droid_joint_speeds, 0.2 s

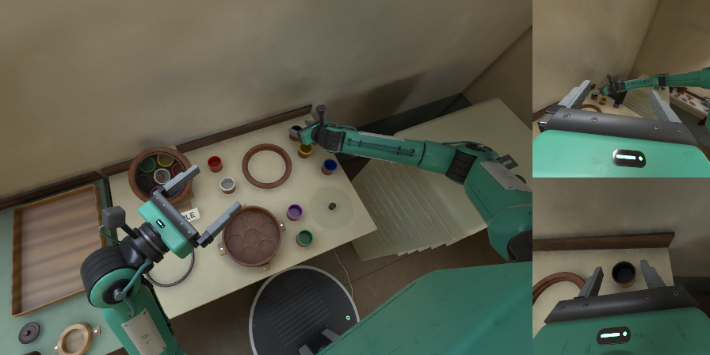R joints 36 47 -62 92 8 -43 -116, 699 -311 82, 79 2 -61, 2 -100 0, 70. L joints 15 19 1 133 -92 72 -21, 468 108 443, 29 -96 -7, -95 -29 13, 110. Torso joints 787. Camera 279 116 871, 34 -23 -91, -50 -86 3

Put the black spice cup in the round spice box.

[0.00, -0.12, -0.02, -0.25, -0.06, 0.15, 0.00, 0.36, 0.00, 0.00, 0.00, 0.01, 0.00, 0.00, 0.00, 0.00, 0.000]
